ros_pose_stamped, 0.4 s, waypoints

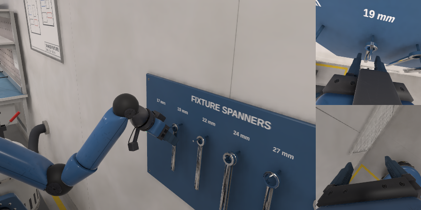R 521 -216 896, 39 0 -92, -65 -71 -27, 94. L 681 -70 1322, 74 1 -67, 1 -100 -1, 41. Camera 154 -706 1732, 57 75 -33, 80 -60 0
right_pose: {position: {x: 0.5212, y: -0.2159, z: 0.8957}, orientation: {x: -0.908, y: 0.371, z: -0.182, w: 0.074}}
right_gripper: {position: 0.0940}
left_pose: {position: {x: 0.6815, y: -0.0701, z: 1.3224}, orientation: {x: -0.915, y: -0.003, z: -0.404, w: 0.004}}
left_gripper: {position: 0.0408}

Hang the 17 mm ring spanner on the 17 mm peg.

right_pose: {position: {x: 0.5209, y: -0.2156, z: 0.8959}, orientation: {x: -0.908, y: 0.371, z: -0.183, w: 0.074}}
left_pose: {position: {x: 0.6998, y: -0.0707, z: 1.3149}, orientation: {x: -0.913, y: 0.000, z: -0.407, w: 0.000}}
